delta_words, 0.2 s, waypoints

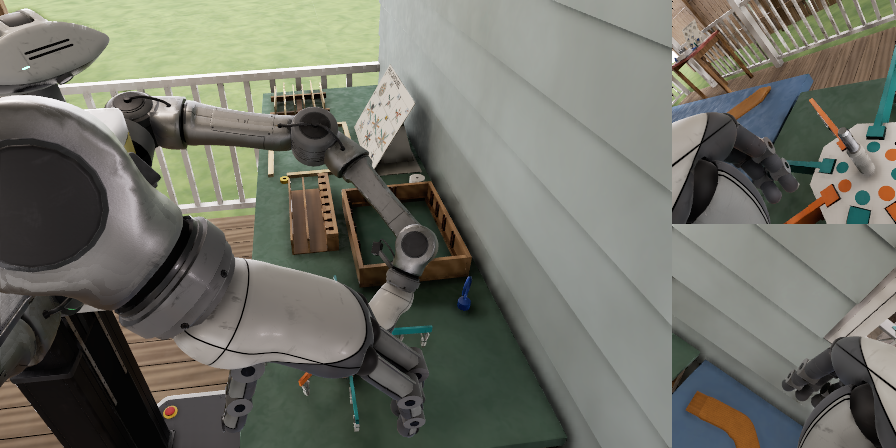R -27 305 196, 0 100 0, 100 0 10, 104, tips 9 -10 133, 25 112 135, 7 113 135, -11 113 131. L 44 754 592, -5 100 -5, 61 7 79, 43, tips 14 -20 134, 26 -80 136, 7 -80 136, -11 -43 71. Base. Camera 852, -2 59 80, 100 4 0

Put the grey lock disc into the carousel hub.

R right 0 tipaway 0 L left 1 up 32 away 3 cw 2 open 1t500500500i500500500m500501500r500500500 B500500500
